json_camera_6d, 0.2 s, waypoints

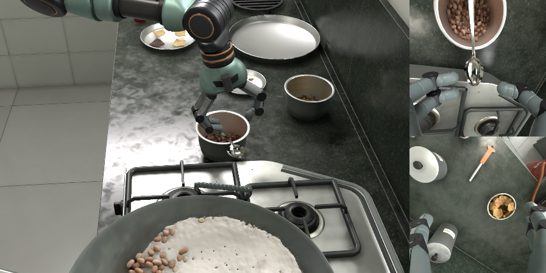R -389 279 416, 0 78 63, 65 -48 59, 126, tips 0 -75 146, 12 74 147, -12 74 147. L 58 -24 1069, 21 78 59, 95 -30 5, 48, tips 0 33 129, 12 -32 130, -12 -32 130. Camera 800, 0 -78 -63
{"right": {"position": [-0.389, 0.279, 0.416], "rotation": [-0.759, -0.410, 0.506, 0.651, -0.480, 0.588], "gripper": 0.126, "thumb": [0.000, -0.075, 0.146], "index": [0.012, 0.074, 0.147], "middle": [-0.012, 0.074, 0.147]}, "left": {"position": [0.058, -0.024, 1.069], "rotation": [-0.218, -0.548, 0.808, 0.952, -0.301, 0.052], "gripper": 0.048, "thumb": [0.000, 0.033, 0.129], "index": [0.012, -0.032, 0.130], "middle": [-0.012, -0.032, 0.130]}}

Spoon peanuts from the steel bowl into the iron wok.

{"right": {"position": [-0.389, 0.279, 0.416], "rotation": [-0.759, -0.410, 0.506, 0.651, -0.481, 0.587], "gripper": 0.126, "thumb": [0.000, -0.075, 0.146], "index": [0.012, 0.074, 0.147], "middle": [-0.012, 0.074, 0.147]}, "left": {"position": [0.060, -0.006, 1.082], "rotation": [-0.239, -0.423, 0.874, 0.955, -0.265, 0.133], "gripper": 0.048, "thumb": [0.000, 0.033, 0.129], "index": [0.012, -0.032, 0.130], "middle": [-0.012, -0.032, 0.130]}}
